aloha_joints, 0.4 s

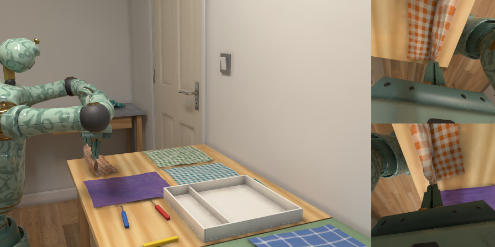R joints 113 38 -91 123 -114 110 -42, 425 -128 83, -11 0 -99, 99 2 -11, 2. L joints 115 30 -93 119 -111 107 -35, 423 87 84, -12 0 -99, -99 -1 12, 2. Torso joints 166. Base. Camera 199 -1601 521, 37 90 -21, 92 -38 -1
[2.006, 0.528, -1.616, 2.074, -1.940, 1.869, -0.617, 0.02, 1.973, 0.669, -1.581, 2.139, -1.994, 1.923, -0.740, 0.02, 0.166, 0.000, 0.000, 0.000]

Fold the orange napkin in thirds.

[1.968, 0.494, -1.647, 1.883, -1.826, 1.916, -0.802, 0.04, 1.947, 0.619, -1.625, 1.938, -1.891, 1.974, -0.916, 0.04, 0.166, 0.000, 0.000, 0.000]
